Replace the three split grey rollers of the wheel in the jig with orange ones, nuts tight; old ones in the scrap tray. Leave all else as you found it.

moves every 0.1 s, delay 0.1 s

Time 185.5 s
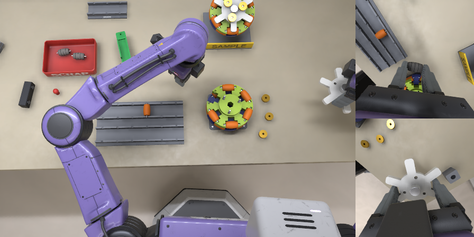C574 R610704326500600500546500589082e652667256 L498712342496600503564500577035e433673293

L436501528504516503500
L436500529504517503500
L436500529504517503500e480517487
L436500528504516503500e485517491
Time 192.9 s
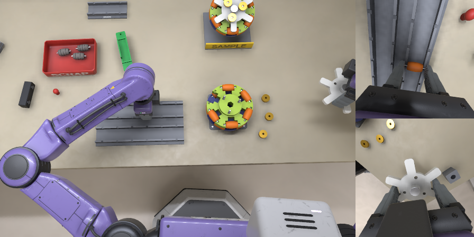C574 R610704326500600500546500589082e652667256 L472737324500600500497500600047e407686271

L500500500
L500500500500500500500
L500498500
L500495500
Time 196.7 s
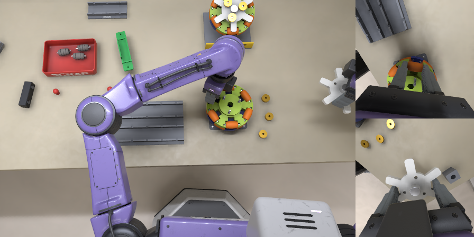C574 R610704326500600500546500589082e652667256 L523724331495599491546510588035e450679300

L500503499505500497500
L499504499506500497500
L500505499505500497500
L500504499504500498500
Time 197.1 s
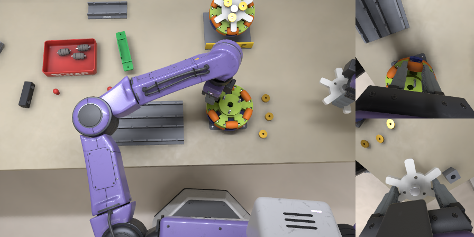C574 R610704326500600500546500589082e652667256 L523725331498600497546504589035e447681300

L500503500
L500502500
hold
hold
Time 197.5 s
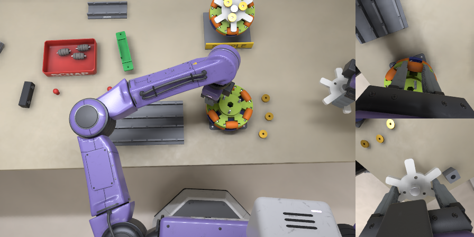C574 R610704326500600500546500589082e652667256 L523727331500600500546500589035e446682299

hold
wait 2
L500500500500500500514
L499500500500500500512
hold
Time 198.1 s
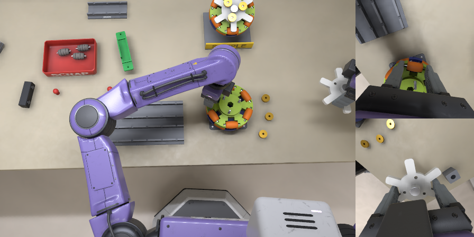C574 R610704326500600500546500589082e652667256 L523727331500600500546500589047e446682299

hold
R493499500 L500494499
R482500499 L500483499e502494500
R465499498 L498468500
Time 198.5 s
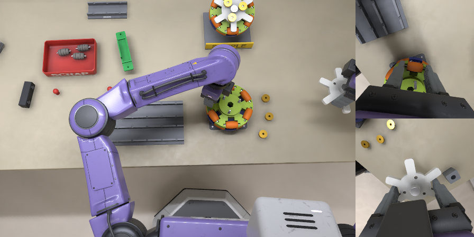C574 R608704326500600500546500589082e651667257 L523725331500600500546500589047e446681299

R448499497 L493453499
R435499497 L479452498500497500500
R429499497e470483530 L458464495500492500500e468479483
R426499497500500500500e466484531 L440480494500489500540e453491477
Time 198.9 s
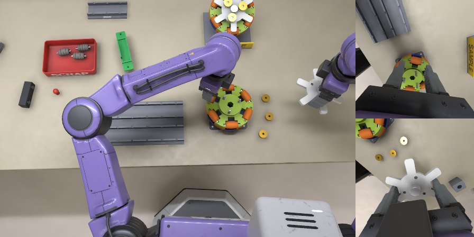C574 R591704326500600500546500589082e646663262 L519711330500600500544500590047e444674298

R425499497e462485532 L430489494500487500540e446498471
R425500497e457484531 L428492493499487500539e447500467
R426500497e454485529 L429493492499487501500e450502464
R427500496e450487526 L429493492499487501500e455504462
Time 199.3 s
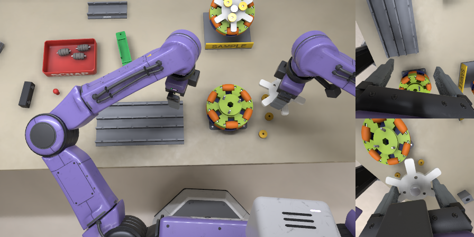C574 R562704325501600499546500589082e629655276 L492706328501600501528499596094e422672285

R428499497e448489523 L429494493499487501500
R438503497e454494519 L428494493499487500500
R454510498e466500515 L428494493499487501500
R473518499e482506511 L430493493500488501500
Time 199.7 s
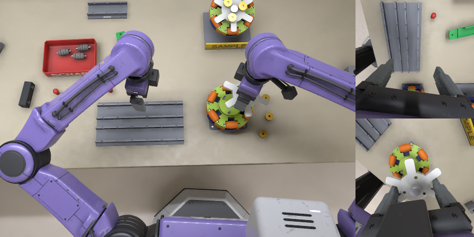C574 R541704324501600499546500589082e615652282 L470704326501600500515500599094e411674274

R488523500e493510508 L434493493500488501500
R497520500e500509505 L443494494500490501500
L455497495499492501500
R500504500 L470498497499494501500
